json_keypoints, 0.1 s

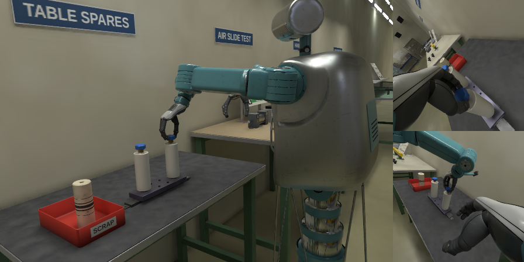R 393 -73 290, -18 38 -91, 92 40 -1, 72, tips 15 3 124, 21 90 126, 4 90 125. L 580 162 218, 0 0 -100, -15 -99 0, 31, tips 16 -25 124, 21 -70 125, 4 -71 125. Camera -267 1068 472, 60 -77 -19, -79 -61 -5
{"right": {"points": [414.2, -118.7, 399.2, 350.8, -91.3, 290.8, 435.2, -54.1, 290.0], "thumb": [15.3, 3.1, 124.4], "index": [21.3, 90.5, 125.6], "middle": [3.7, 90.2, 125.4]}, "left": {"points": [579.5, 162.1, 338.1, 575.8, 137.0, 218.1, 583.2, 186.9, 218.0], "thumb": [15.8, -24.9, 124.1], "index": [21.4, -70.3, 125.2], "middle": [4.2, -70.5, 124.6]}}

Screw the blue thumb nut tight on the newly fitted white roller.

{"right": {"points": [413.9, -118.5, 399.3, 350.4, -91.1, 290.9, 435.1, -53.8, 290.2], "thumb": [15.4, 3.3, 124.4], "index": [21.4, 90.5, 125.6], "middle": [3.7, 90.3, 125.4]}, "left": {"points": [579.6, 162.3, 338.1, 575.5, 145.3, 218.1, 583.7, 179.1, 218.1], "thumb": [17.8, -52.1, 114.7], "index": [20.4, -50.0, 119.3], "middle": [4.1, -61.6, 121.9]}}
